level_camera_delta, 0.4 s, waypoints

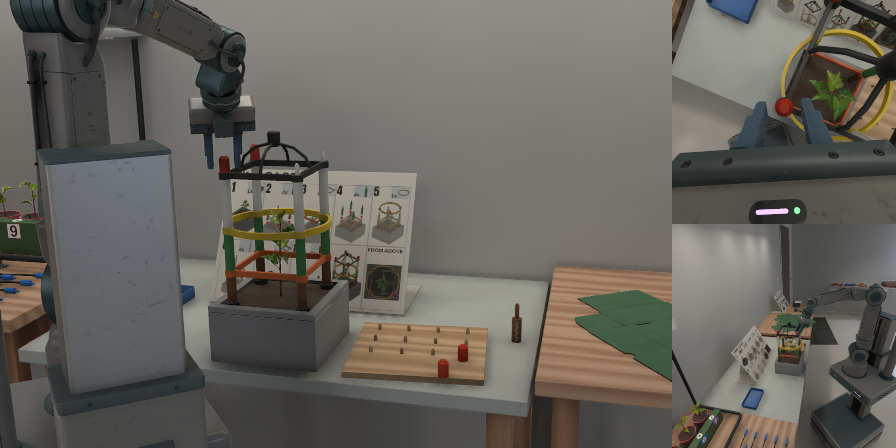R -208 248 1493, -7 90 43, 98 -1 18, 36. Base. Camera 1367, -1 24 97, 100 3 0

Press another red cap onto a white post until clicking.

R501489499500500500500
